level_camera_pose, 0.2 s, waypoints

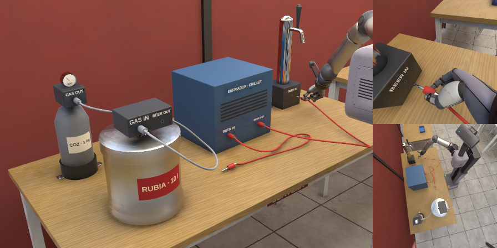R 511 688 1780, -70 66 29, 69 50 52, 5, tips 13 27 104, 13 51 105, 6 38 53, -8 36 46. Base. Camera 749, -2 41 91, 100 4 0
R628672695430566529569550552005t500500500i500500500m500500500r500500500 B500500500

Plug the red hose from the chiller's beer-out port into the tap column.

R625672697431566529570550552000t503525489i505475488
